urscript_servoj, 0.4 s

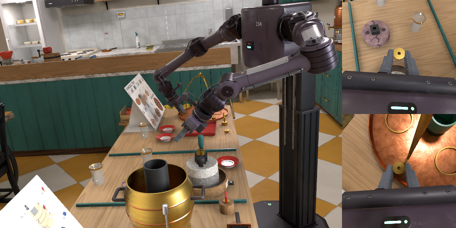R joints 40 65 -68 49 -84 -17 57, 268 -614 37, -48 -15 -86, -29 96 0, 25. L joints 70 58 -91 98 -29 -4 -104, 592 153 192, 49 -51 -71, -72 -70 0, 22. Torso joints 817. Base. Camera 1009 1233 651, -33 -90 -30, -92 37 -10
servoj([0.7046, 1.1284, -1.1786, 0.8509, -1.4677, -0.2997, 0.9908]) # right
rq_move(198) # right
servoj([1.2297, 1.0088, -1.5965, 1.7046, -0.5007, -0.0630, -1.8172]) # left
rq_move(203) # left
set_torso([0.817])
set_base([0.000, 0.000, 0.0000])

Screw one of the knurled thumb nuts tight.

servoj([0.7064, 1.1266, -1.1797, 0.8503, -1.4648, -0.3018, 0.9833]) # right
rq_move(168) # right
servoj([1.2297, 1.0100, -1.5963, 1.7062, -0.5004, -0.0632, -1.8171]) # left
rq_move(224) # left
set_base([0.000, 0.000, 0.0005])
